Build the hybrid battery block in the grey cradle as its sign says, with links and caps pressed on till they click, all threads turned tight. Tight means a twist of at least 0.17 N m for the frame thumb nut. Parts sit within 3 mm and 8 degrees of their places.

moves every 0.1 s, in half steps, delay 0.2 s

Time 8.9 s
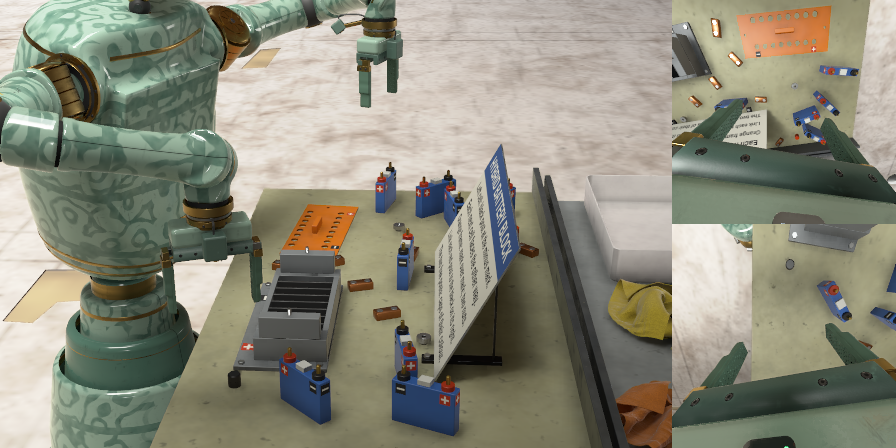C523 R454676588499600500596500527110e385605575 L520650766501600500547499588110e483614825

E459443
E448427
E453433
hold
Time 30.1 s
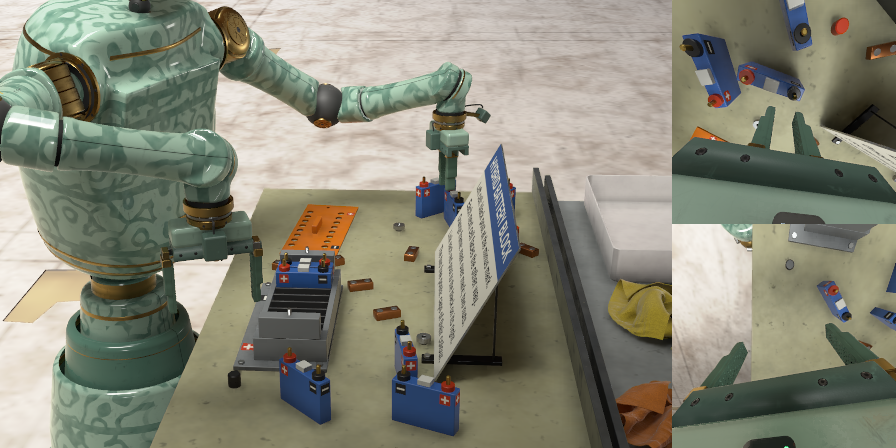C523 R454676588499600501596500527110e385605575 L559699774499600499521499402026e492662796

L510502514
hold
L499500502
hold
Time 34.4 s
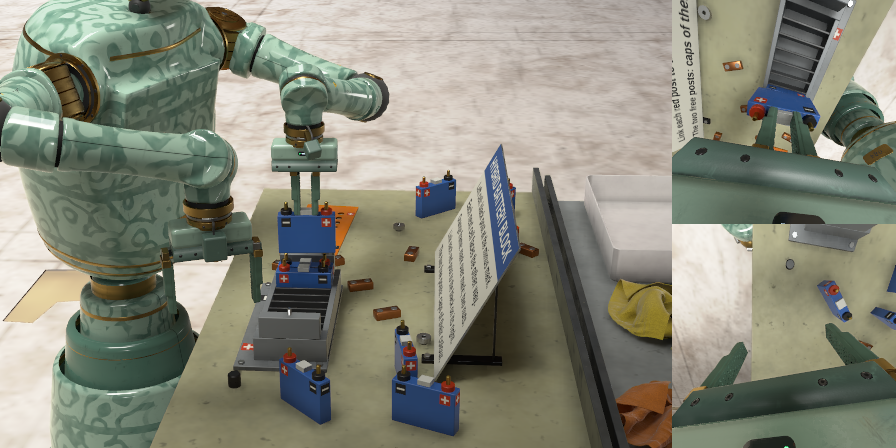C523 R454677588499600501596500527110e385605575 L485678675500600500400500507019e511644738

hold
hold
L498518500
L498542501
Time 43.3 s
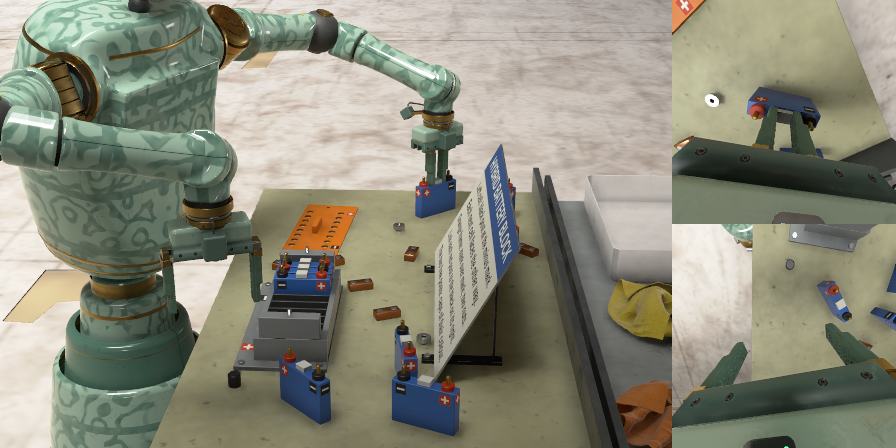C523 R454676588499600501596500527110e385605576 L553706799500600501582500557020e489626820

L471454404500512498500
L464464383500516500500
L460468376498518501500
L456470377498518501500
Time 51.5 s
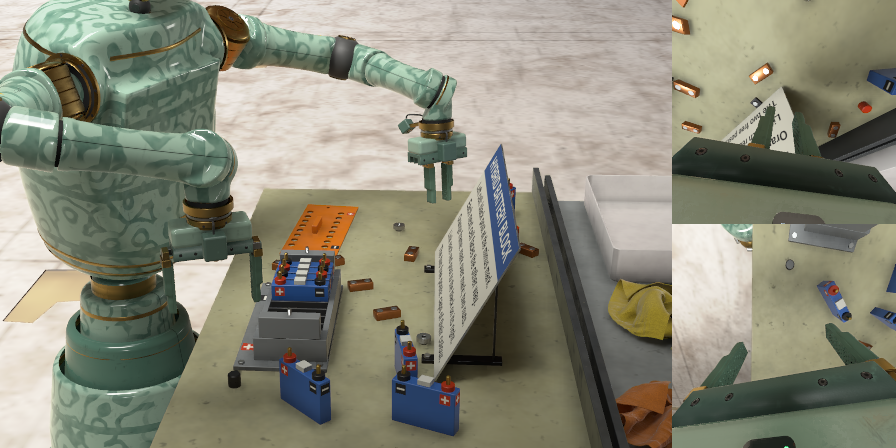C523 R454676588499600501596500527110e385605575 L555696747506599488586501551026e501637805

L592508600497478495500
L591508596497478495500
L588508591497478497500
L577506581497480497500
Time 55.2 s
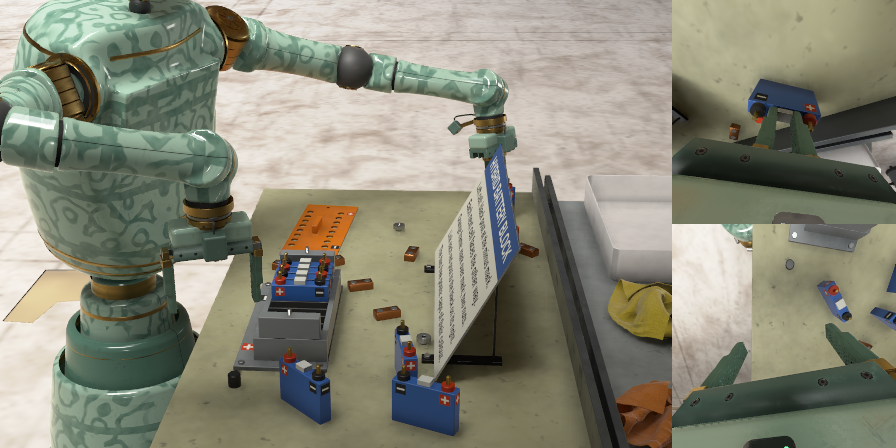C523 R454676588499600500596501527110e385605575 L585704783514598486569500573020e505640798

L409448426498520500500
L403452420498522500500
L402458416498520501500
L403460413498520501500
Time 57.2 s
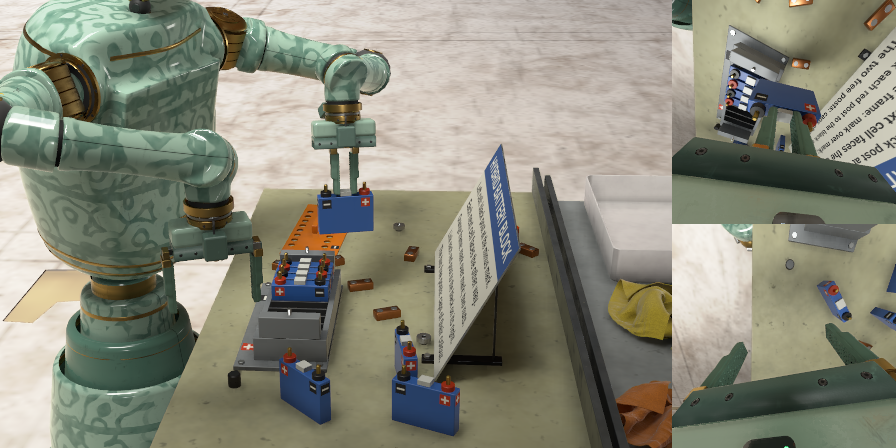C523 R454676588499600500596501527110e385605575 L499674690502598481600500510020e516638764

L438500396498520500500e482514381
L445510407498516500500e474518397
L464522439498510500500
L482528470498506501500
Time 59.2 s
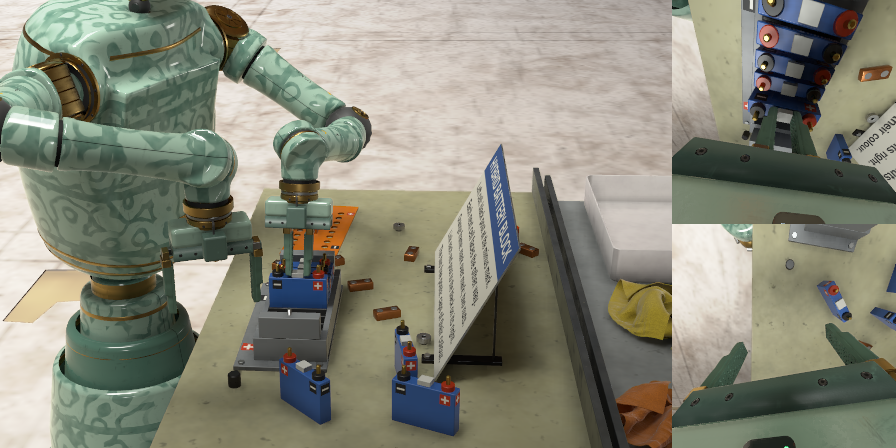C523 R454676588499600501596500527110e385605575 L483701661497598480600501491020e503660740

L499516502
hold
hold
L500498500
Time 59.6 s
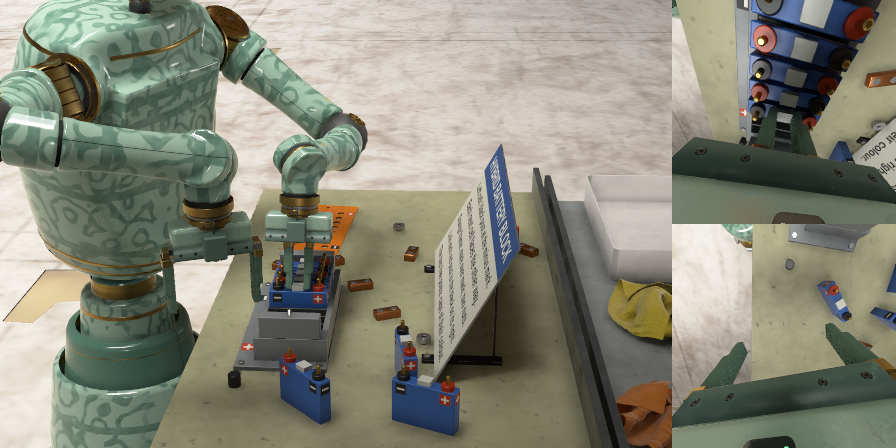C523 R454676588499600501596500527110e385605575 L483705661497598480600501491020e502662740

hold
L500500500498498501510
L500500500498500500506
L498500500500500500500
L498500501
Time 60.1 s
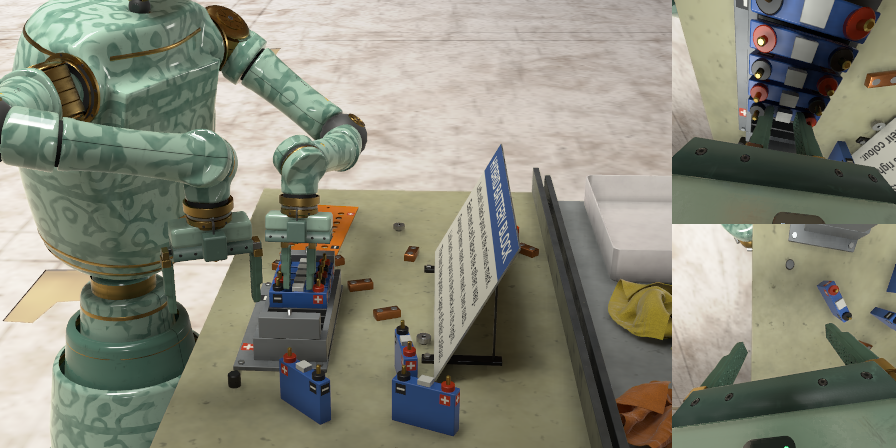C523 R454676588499600501596500527110e385605575 L483705661497598480600501491026e502662741

L499496502
L501478504
L507458511
L526450539502500499500
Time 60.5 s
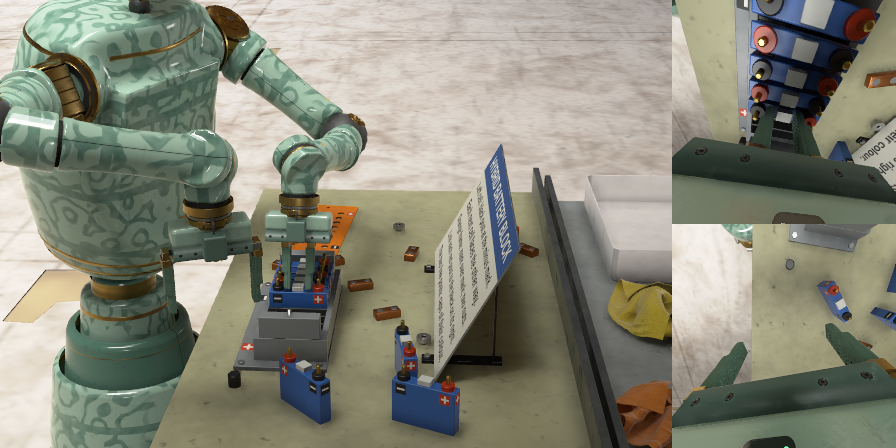C523 R454676588499600501596500527110e385605575 L483703661497598480600501492026e502661740

L547454570506502500500
L563462593508502500500
L569466600508502500500e528466592
L570468602508502498500e518468594
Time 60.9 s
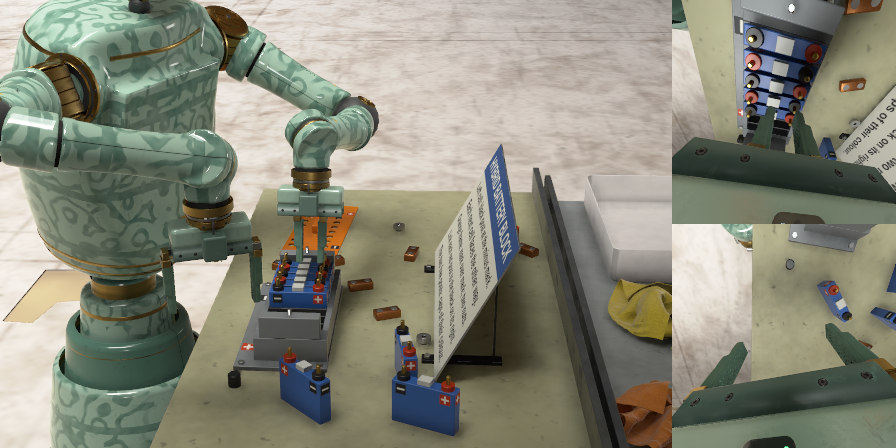C523 R454676588499600501596500527110e385605575 L491694673497598483600501491026e509653751

L570470602510502499500
L572470603510502499500
L572470603510500499500
L570470604508500498500
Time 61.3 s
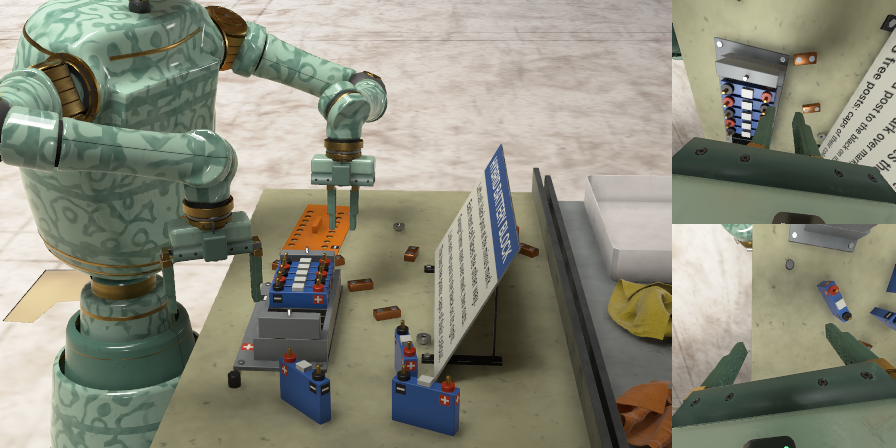C523 R454676588499600501596500527110e385605575 L506687694498599488599501490026e512646771

L570470604508502498500e485466585
L570470604510502497500
L570472602510502499500
L566472597508502500500
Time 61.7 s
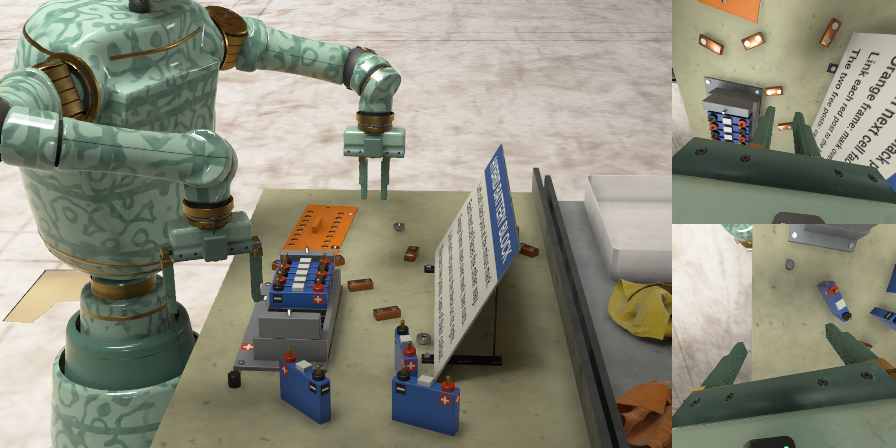C523 R454676588499600501596500527110e385605576 L520681716499600494599500489026e510638789

L559474584508500498500
L543480563506500498500
L529486542504500499500
L514494523
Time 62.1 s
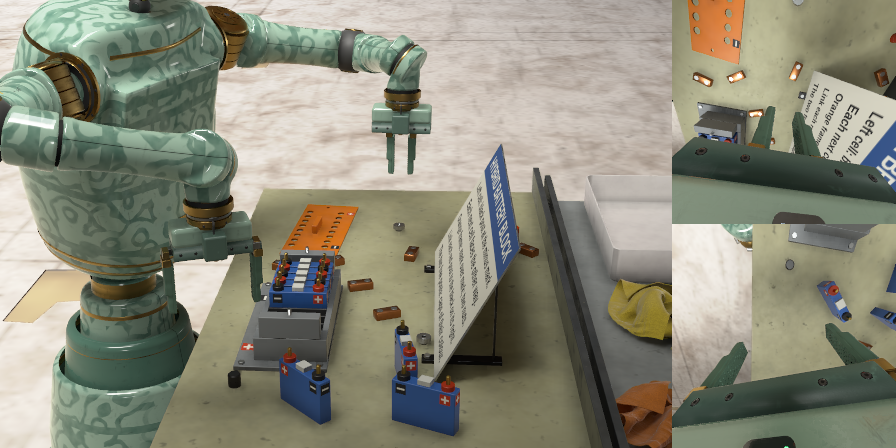C523 R454676588499600501596500527110e385605575 L532676733499600498599501488026e506632800

L504498509
hold
hold
hold
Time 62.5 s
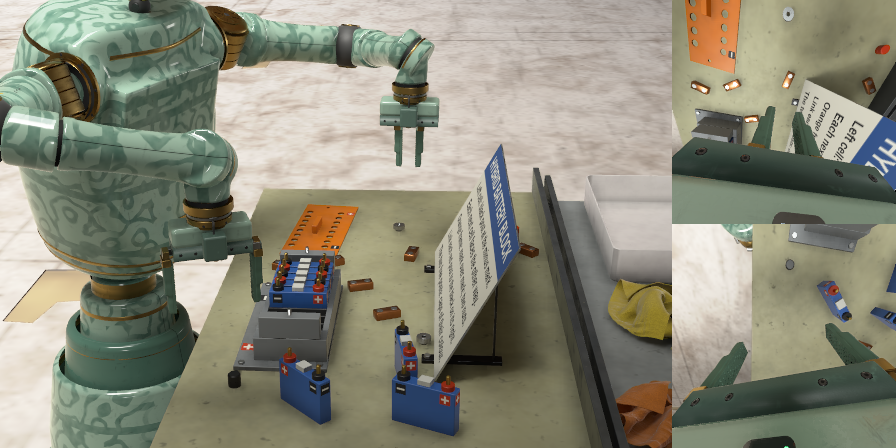C523 R454676588499600501596500527110e385605575 L534675736499600499599501488026e505631802

R501500506502502500500
R506502515507504496500
R508504525513508495500
R513504534517512494500 L500498500
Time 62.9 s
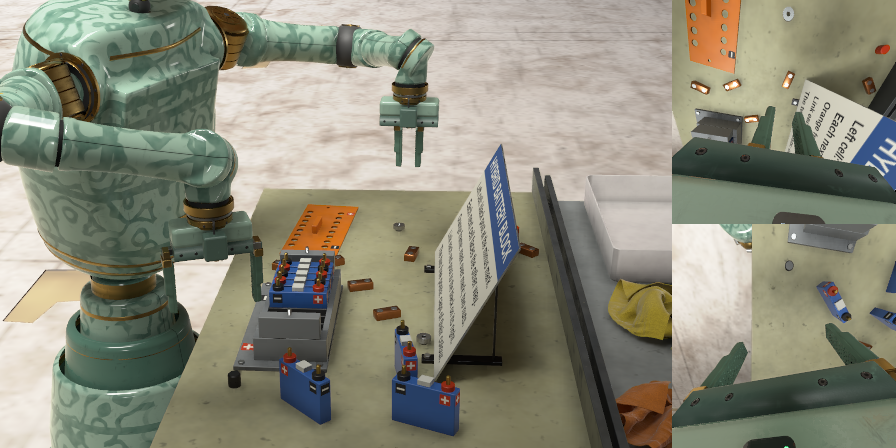C523 R455677589500600503597499526110e385606575 L534675736499600499599500488026e505631802

R518504545523516492500e504508499
R525504556529520491500e504506499
R529500565535526491500e504510499
R535494572539532490500e504514499
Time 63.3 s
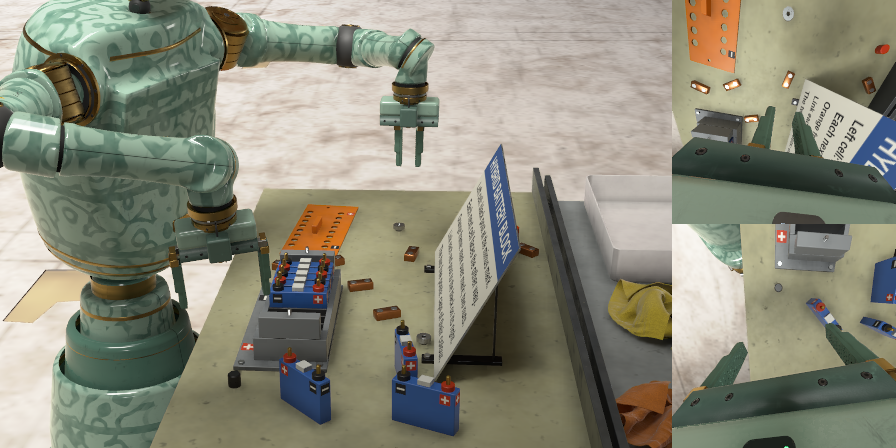C523 R458678598507598518599491514110e385607575 L534675736499600499599501488026e505631801

R538488575545538490500e504518499
R543480580552542493500e500520498
R551470578559548495500e499524498
R558458574563554496500e504524499
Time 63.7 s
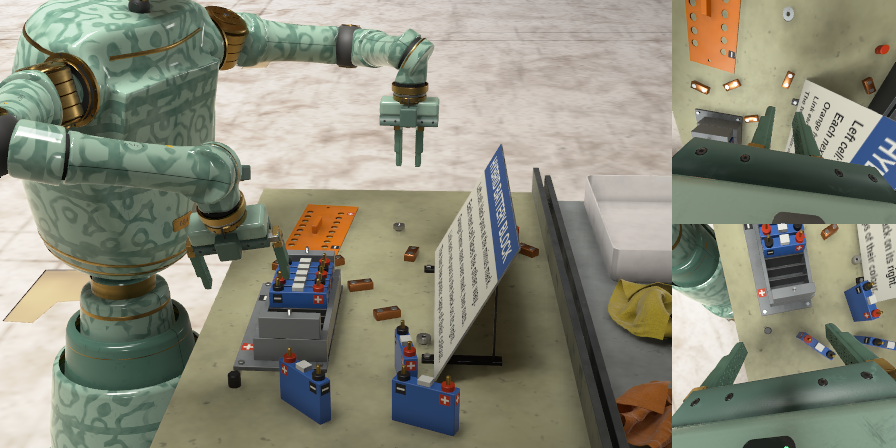C523 R467676614521588544598485484110e387611575 L534675736499600499599501488026e505631801

R566446565568560501500e504526499
R574436555573564504500e502526500
R581428541579568509500e506526500
R587422523584570513500e511528501
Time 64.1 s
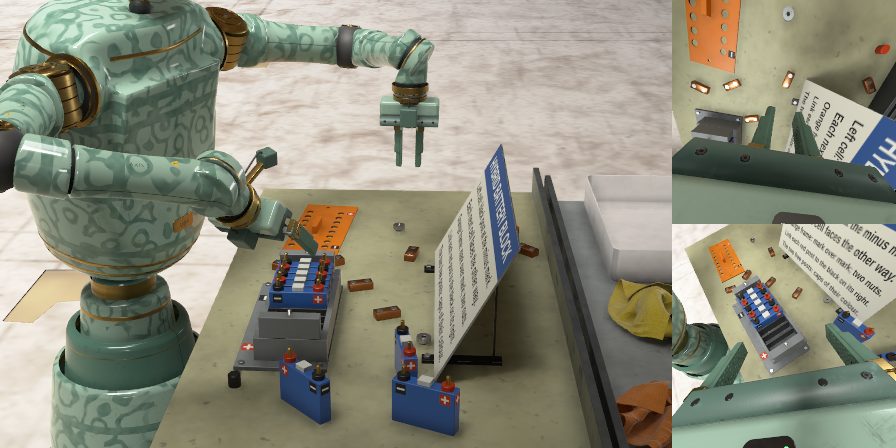C523 R481666627544561566582504442110e388615575 L534675736499600499599500488026e505631801

R591420501587570517500e513528501
R591424483590570520500
R589432467591570524500
R583446452594570527500
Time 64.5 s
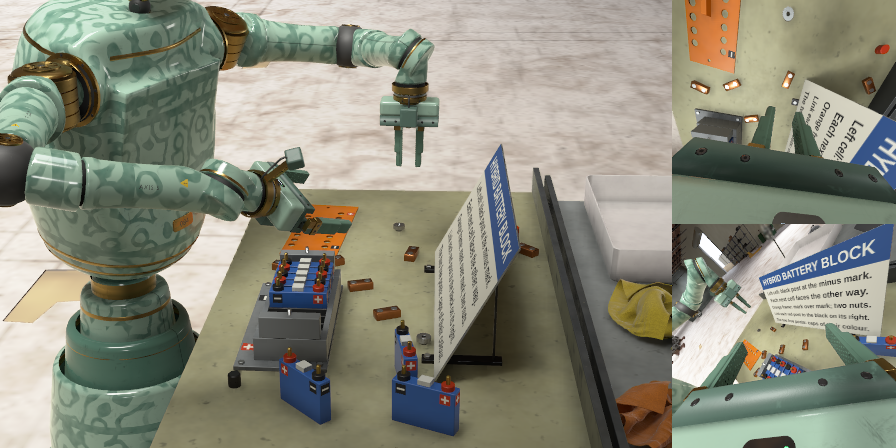C523 R499650629572527563543554428110e391621575 L534675736499600499599501488026e505631801

R576466441597570533500
R564490434600568536500
R551514433599566540500e521536509
R533538438598564545500e521538511
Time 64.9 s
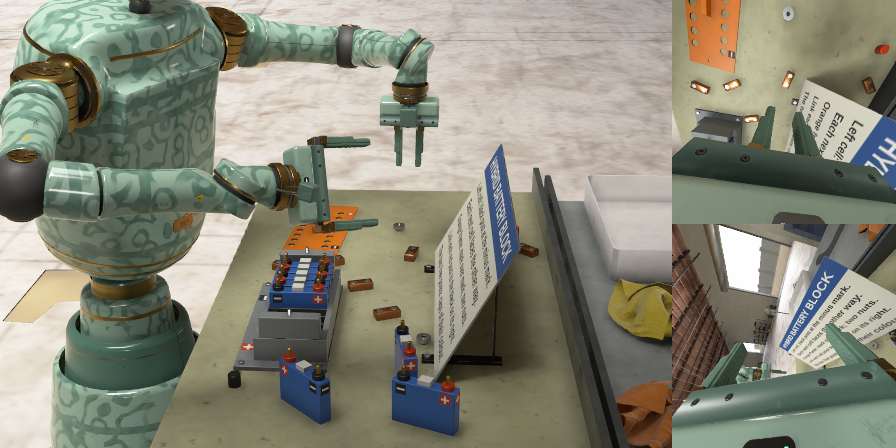C523 R515643618593512534498596472110e396627576 L534675736499600499599500488026e505631801

R517558446594560550500e519538511
R502578458590558551500e519538511
R489590472580554556500e519534511
R475594484568550557500e519528511
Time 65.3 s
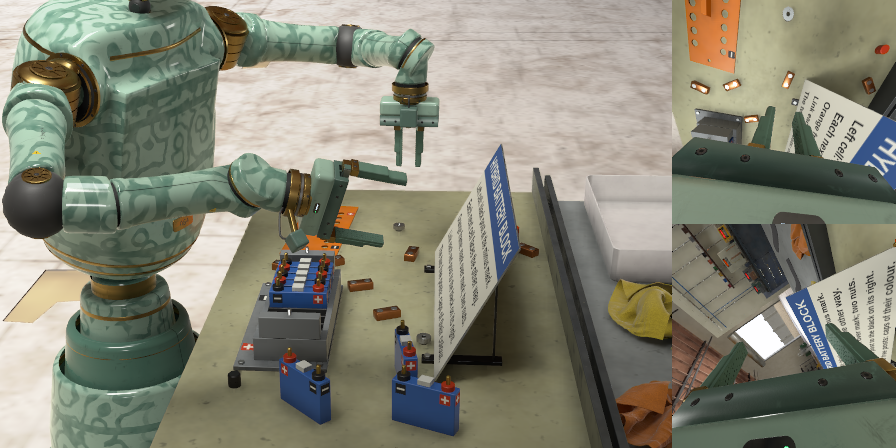C523 R520654607595532506469583546110e400634578 L534675736499600499599500488026e505631801

R463596493557544560500e522522513
R453594496541536562500e521516511
R446584498526524561500e523510510
R443572494514514561500e525502508
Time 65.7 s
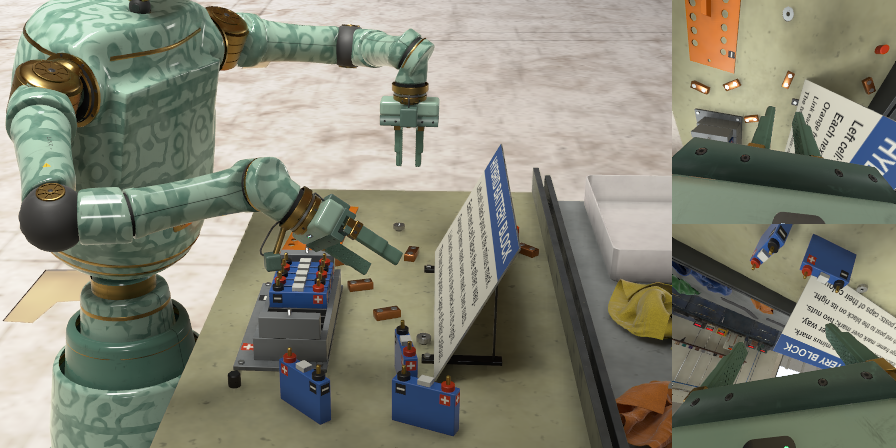C523 R513674604574567499464540585110e404639581 L534675736500600499599500488026e505631801

R442558490505504559500e527494508
R443542488499496554500e529490507
R447530485496490549500e526486506
R452518483495484543500e526484504
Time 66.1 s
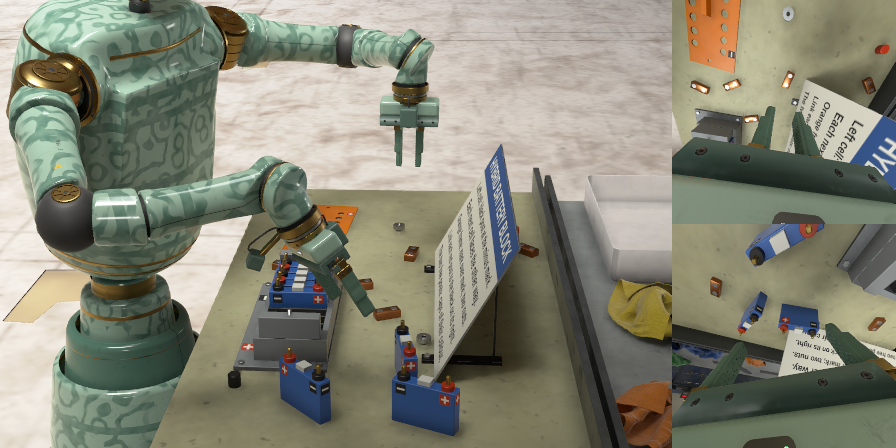C523 R501687602541591501457518589110e409639582 L534675736499600499599500488026e505631801

R458510482493482537500e524484504
R464504482494484533500e522484505
R469498483495484528500e517486504
R474496486497486521500
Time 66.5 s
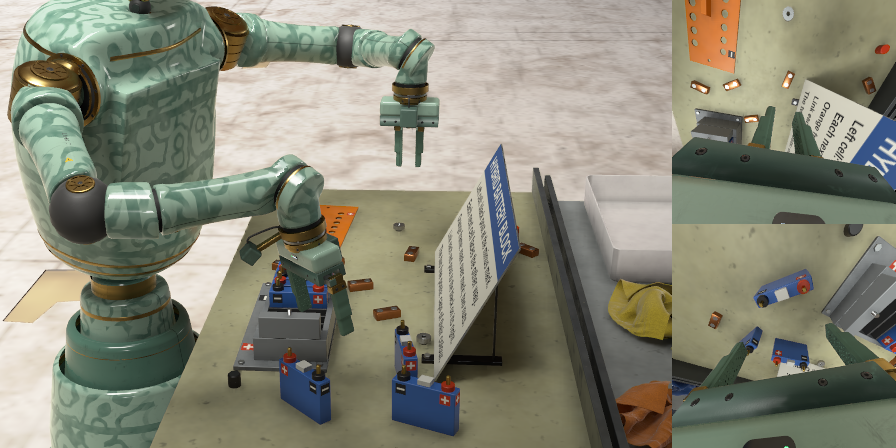C523 R492690599514599501444507583110e413636583 L534675736499600499599500488026e505631801

R481496489498488517500
R486496493499492513500
R491496496
R496498499499498502500
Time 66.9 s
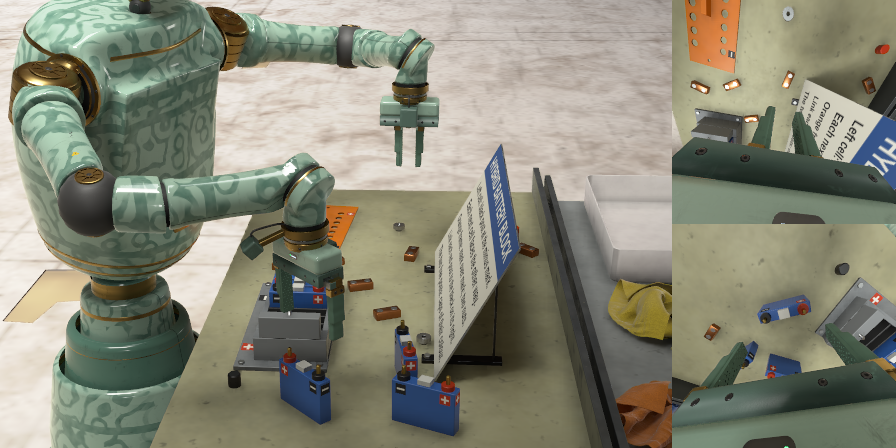C523 R488689597501600500437500578110e416634584 L534675736499600499599500488026e505631801

hold
R500498500
hold
hold
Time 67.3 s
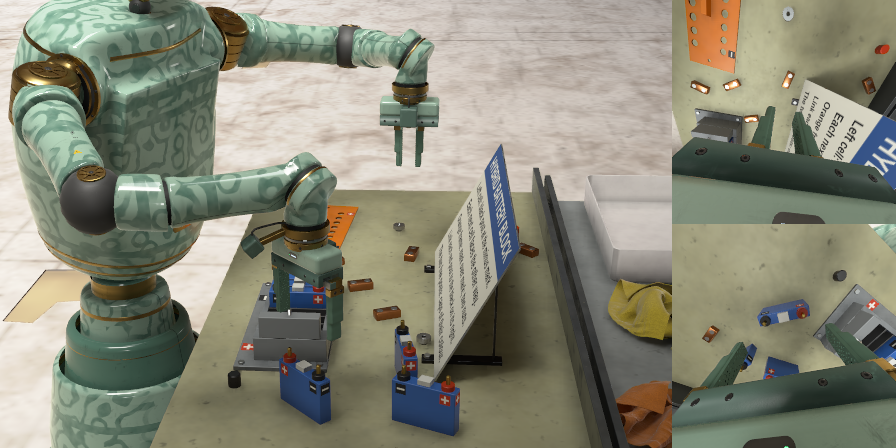C523 R487689596500600500436500577110e416633584 L534675736499600499599500488026e505631801

hold
R498500500
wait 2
R498506500500500500460
R498516500500500500460
R500534500502500499460
R500546500501502498460
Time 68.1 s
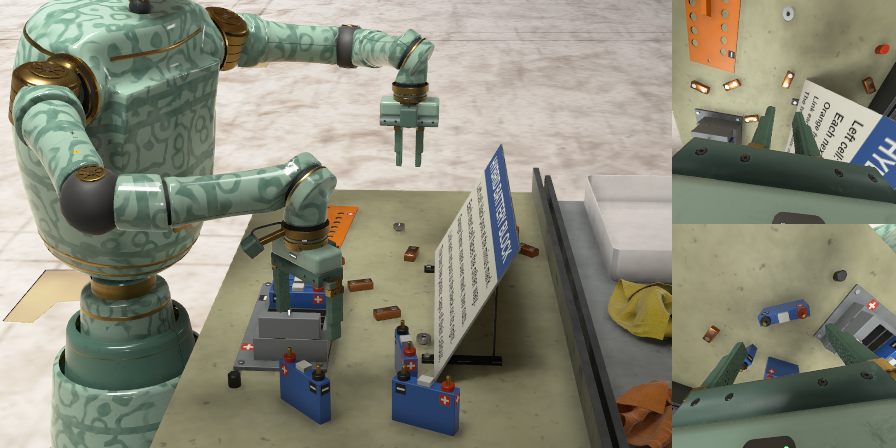C523 R487690596500600500436500577083e416634584 L534675736499600499599500488026e505631801

R498544501499502498467
R498530500
R500514500
hold
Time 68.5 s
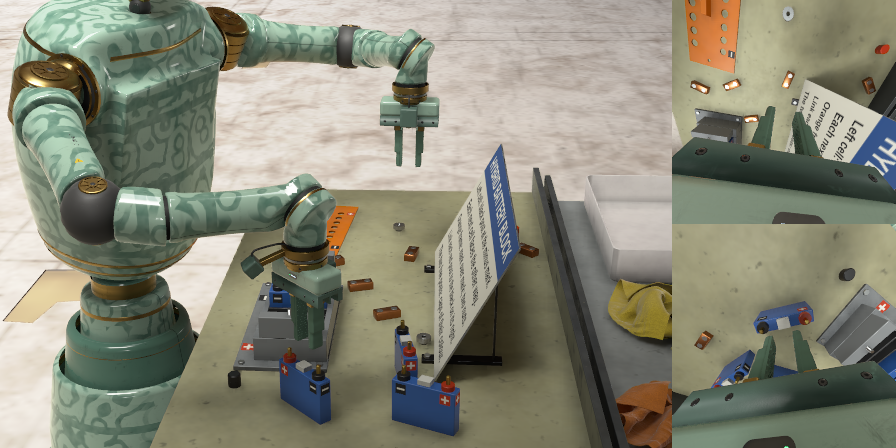C523 R487699596500600500437500578025e415639585 L534675736499600499599500488026e505631801

R500500500
hold
R498502500
R491512496501498502500
R486524493
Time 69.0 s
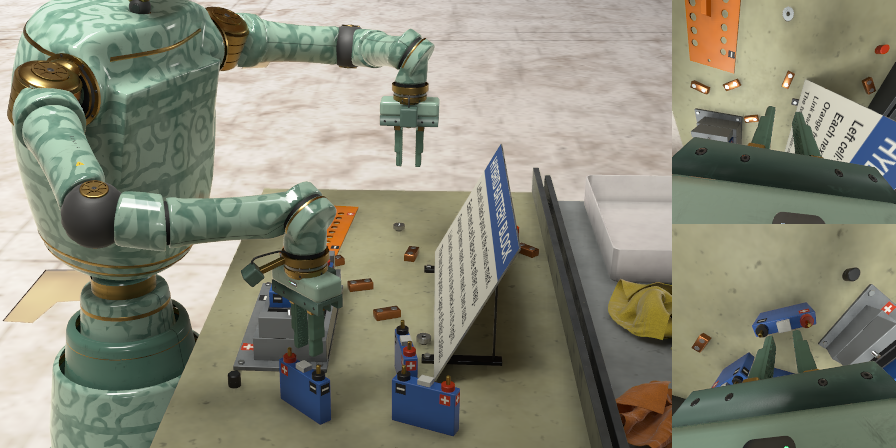C523 R487700596501600500437500578025e415639585 L534675736499600499599500488026e505631801

R488532495
R495532497
R498522501
R501510502
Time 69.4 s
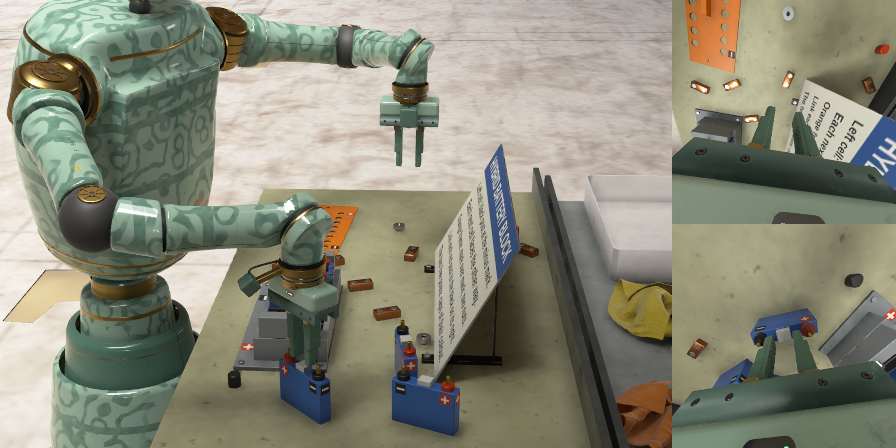C523 R485706595500600500436499577025e414642586 L534675736499600499599500488026e505631801

R500504500
hold
hold
R498502500500500500475
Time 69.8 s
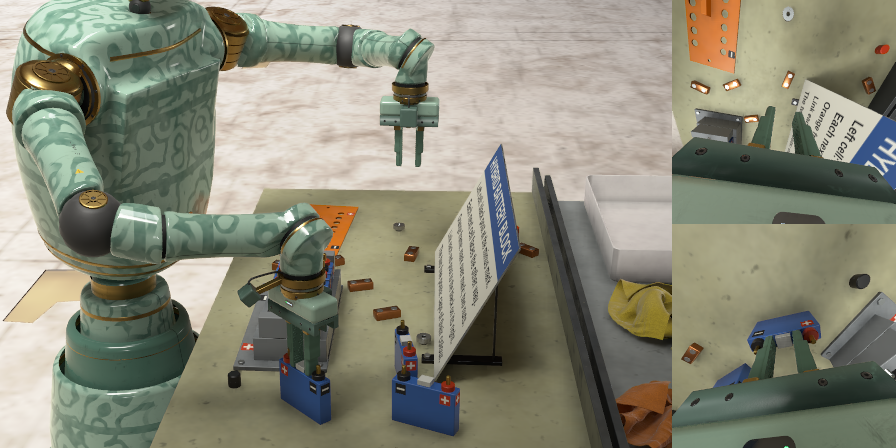C523 R485708595500600500436500577025e414643586 L534675736499600499599500488026e505631801

hold
R498502501
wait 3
R498478500
R497450505
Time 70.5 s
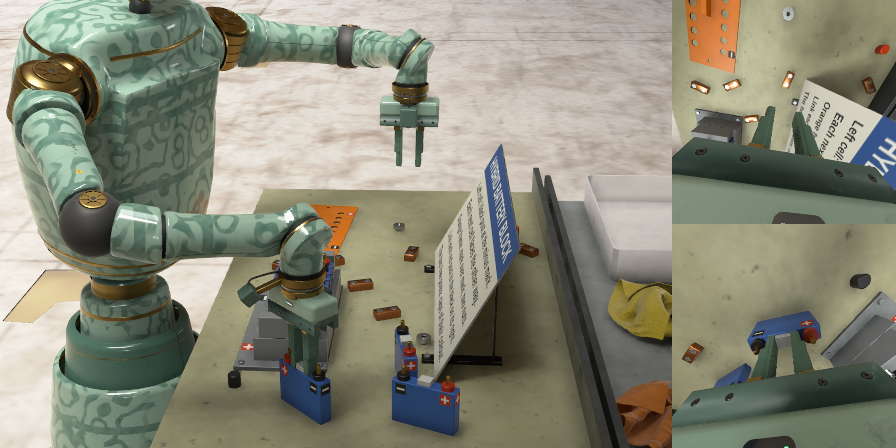C523 R485708595500600500436500577019e414643586 L534675736499600499599500488026e505631801

R500416523500492500500
R497396546500482500500
R496398573500472500500
R495414594500464500500
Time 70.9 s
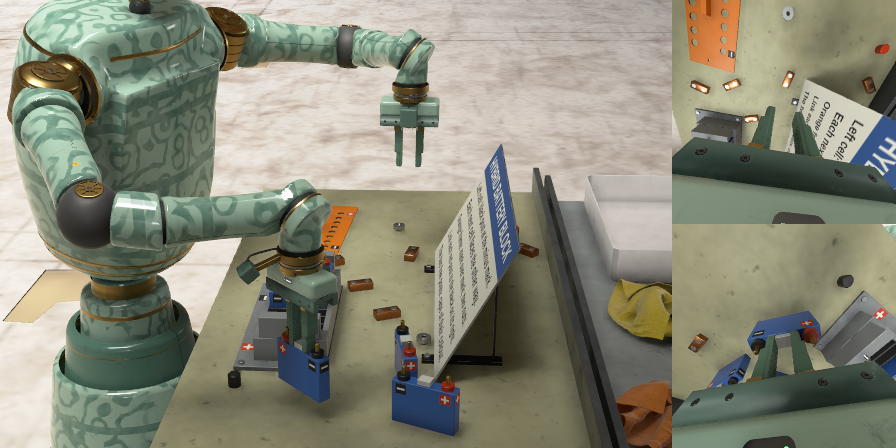C523 R485693600499600500432499573019e415636584 L534675736499600499599500488026e505631801

R494434613500456500500
R492450622500452500500
R492468628502450500500
R492482628502450500500
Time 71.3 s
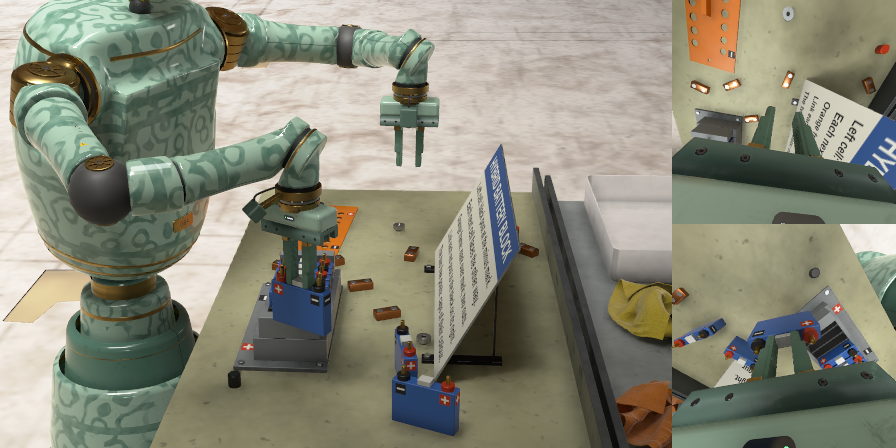C523 R484680622499600500414500550019e422629586 L534675736499600499599501488026e505631801

R492496622502452500500
R491504610500458500500
R493508584500468500500
R496504557500478500500
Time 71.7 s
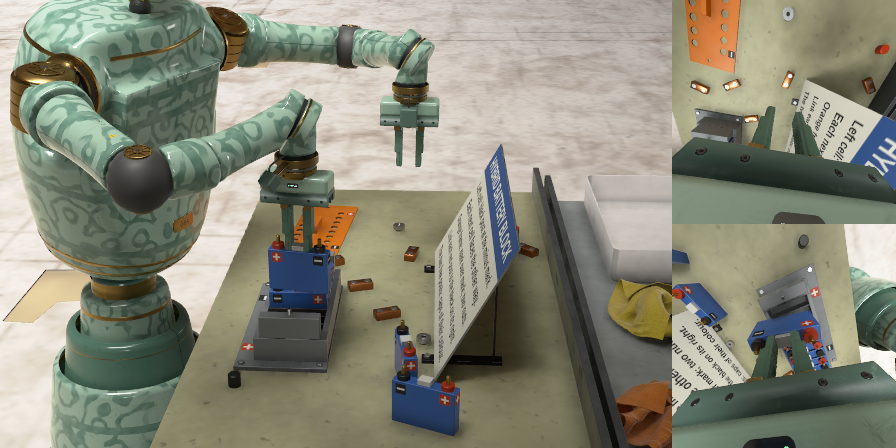C523 R483679647499600500402499519019e433630594 L534675736499600499599501488026e505631801

R497502528e512514515
R498498509502496499500e502510506
hold
hold
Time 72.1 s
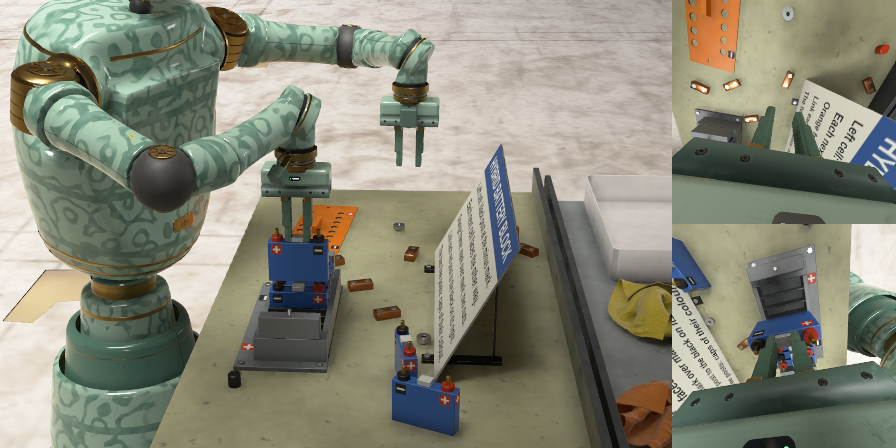C523 R482680654499600500400499508019e437632598 L534675736499600499599500488026e505631801

R495516495500502500500
R490536492
R490554492500502500500
R495560497
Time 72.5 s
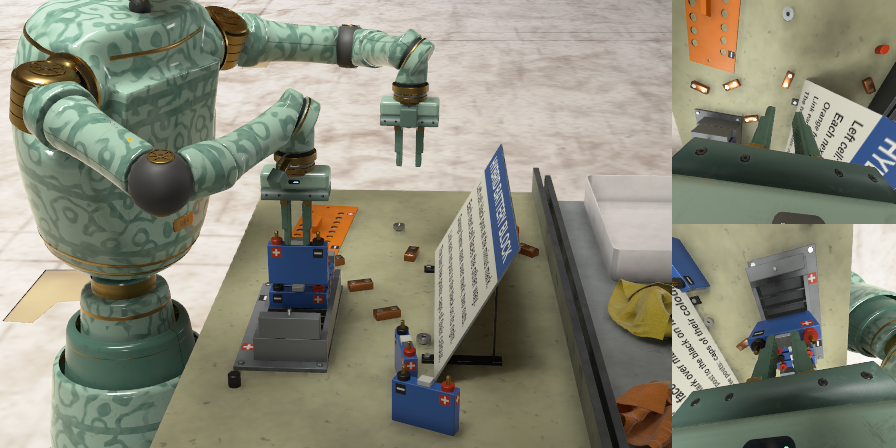C523 R481684654500600501400500509019e436635598 L534675736499600499599501488026e505631801

R498552501
R499538502
R498534500
R498536500
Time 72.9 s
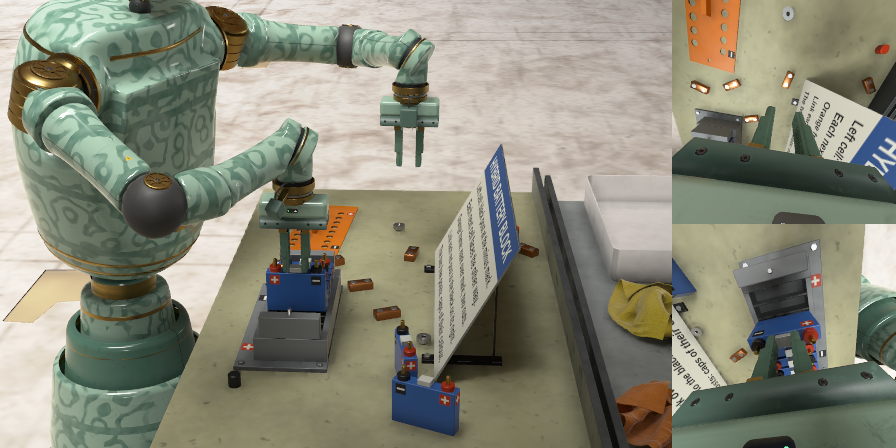C523 R481695653500600500400499509019e433643599 L534675736499600499599501488026e505631801

R500538500
R500532500
R500524500
R500518500
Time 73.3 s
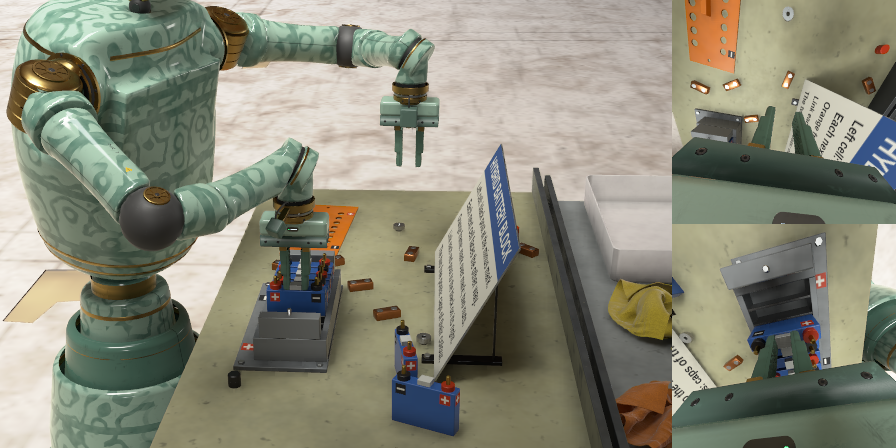C523 R481703653499600500400499509019e432648600 L534675736499600499599500488026e505631801

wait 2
R500500500
hold
R500498500
hold
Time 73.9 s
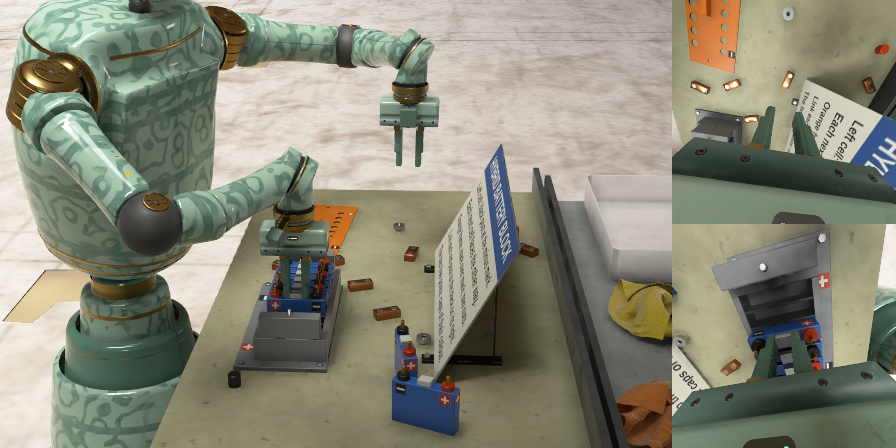C523 R481706653500600500400500509019e431649601 L534675736499600499599500488026e505631801

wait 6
R500496500500500500510
R500500500500500500506
hold
R498488501
R498470500
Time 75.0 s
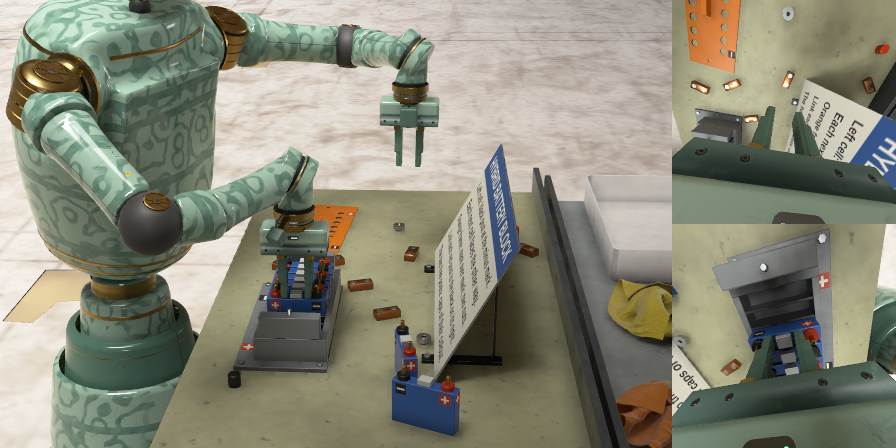C523 R481706653500600500400500509025e431649601 L534675736499600499599500488026e505631801

R500444500
R500420500
R500408500
R498408500
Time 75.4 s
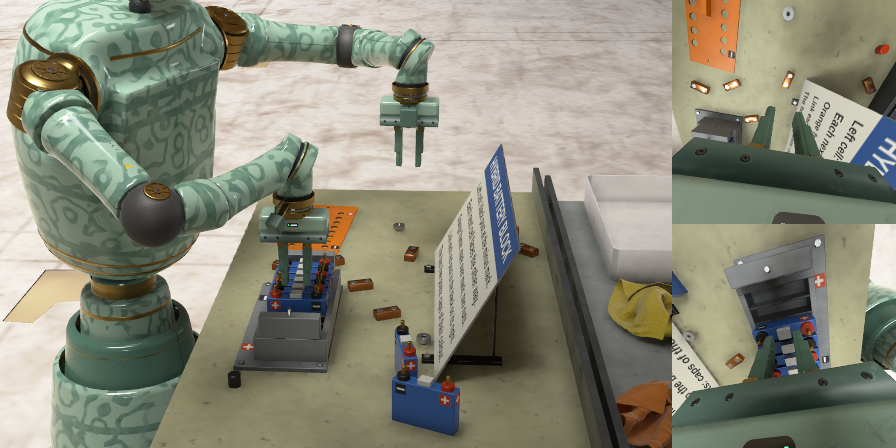C523 R481695653500600500400500509025e433642598 L534675736499600499599500488026e505631801

R498424500
R500446500
R500470500
hold
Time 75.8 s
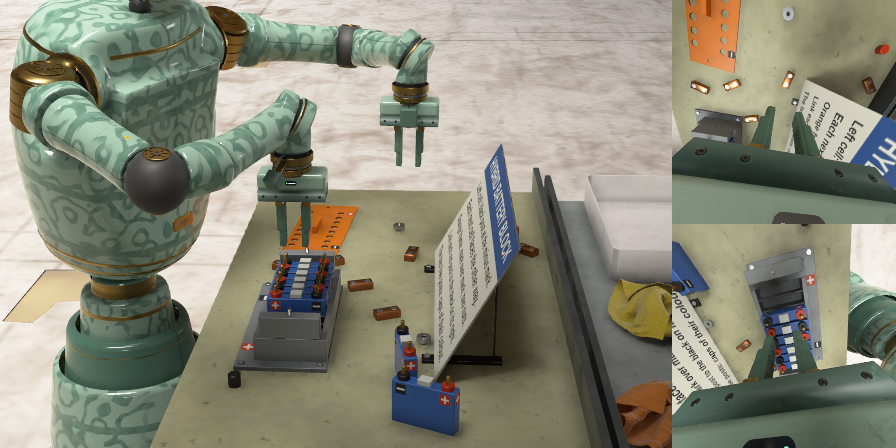C523 R481679653500600500400500509025e436630597 L534675736499600499599500488026e505631801

hold
hold
R498498501 B501498505
B502491517
B504482534
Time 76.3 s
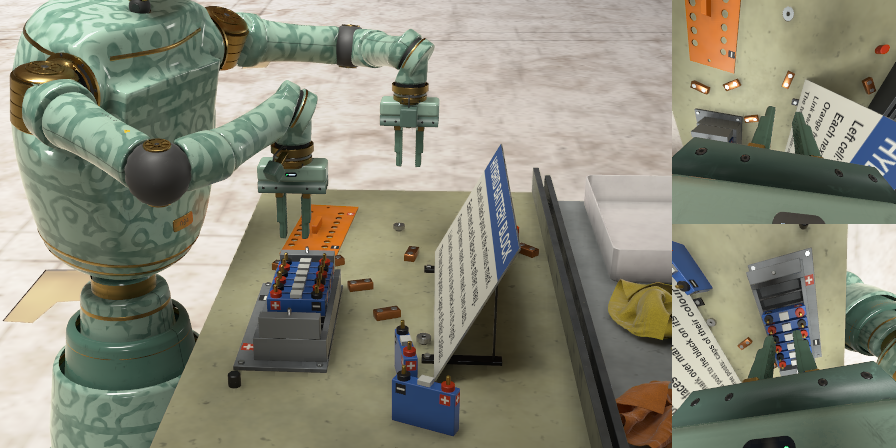C523 R481678653500600500400500509025e437628596 L534675736499600499599500488026e505631802

B507474550
B509469561
B510465569
R500500500 B510465571
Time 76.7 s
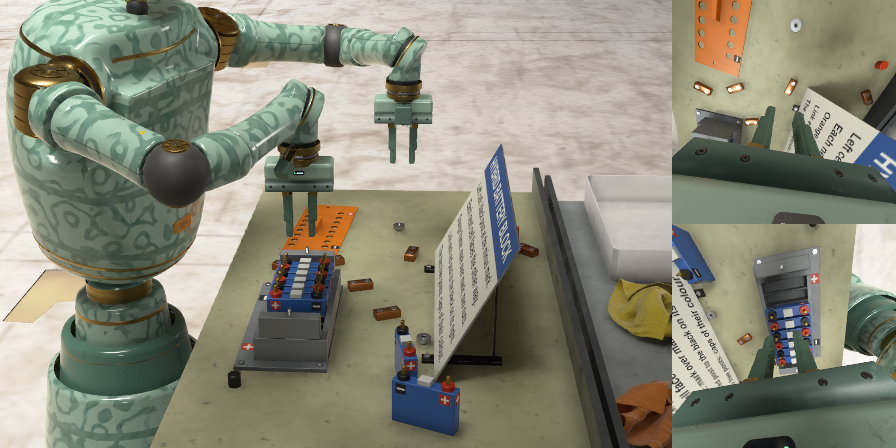C523 R485677655500600500400500498025e450628593 L529675744500600499600500499026e491631806

B510466569
B509469560
B507475548
B504483533
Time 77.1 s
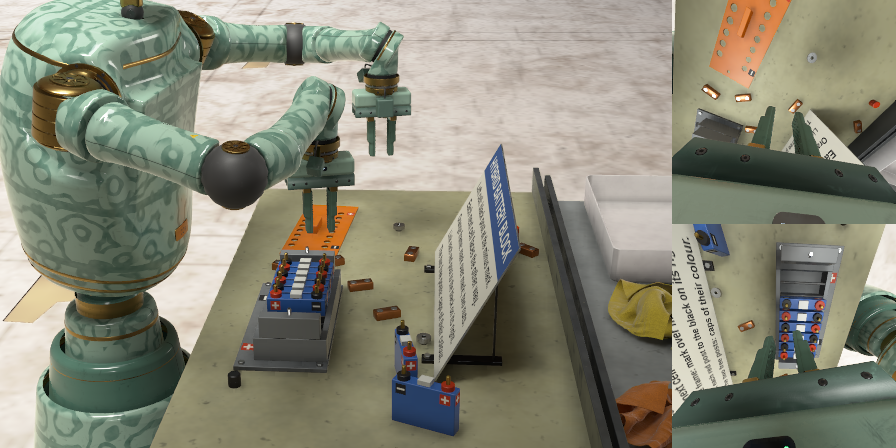C523 R493678660499600500402500478025e470628593 L518675756500600499598500520026e469631809

B502492517
hold
hold
hold
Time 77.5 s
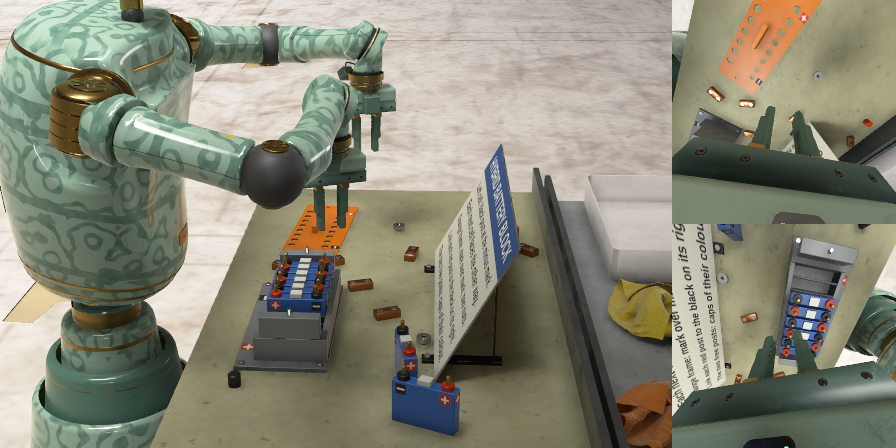C523 R496678663499600500405500470025e477628593 L513675760500600499596500528026e461631809

hold
hold
hold
E494500
